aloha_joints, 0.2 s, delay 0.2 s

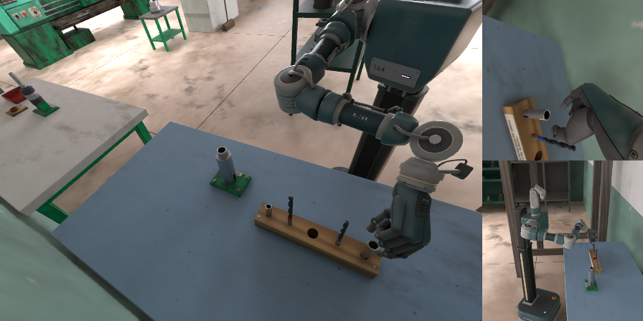R joints 79 -9 -88 89 34 -83 36, 497 259 931, 38 -29 -88, 60 80 0, 22, tips 15 21 125, 15 73 125, 6 44 74, -10 40 66, -21 39 59. Torso joints 662. Base. Camera 788 265 1431, -32 -58 -75, -79 60 -13
[1.371, -0.149, -1.539, 1.551, 0.598, -1.446, 0.626, 0.23, 0.015, 0.021, 0.125, 0.015, 0.073, 0.125, 0.006, 0.044, 0.074, -0.010, 0.040, 0.066, -0.021, 0.039, 0.059, 0.662, 0.000, 0.000, 0.000]

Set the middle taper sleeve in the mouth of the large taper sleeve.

[1.314, -0.157, -1.588, 1.532, 0.539, -1.414, 0.656, 0.12, 0.015, 0.029, 0.125, 0.015, 0.065, 0.125, 0.006, 0.044, 0.075, -0.010, 0.040, 0.066, -0.021, 0.039, 0.059, 0.662, 0.000, 0.000, 0.000]
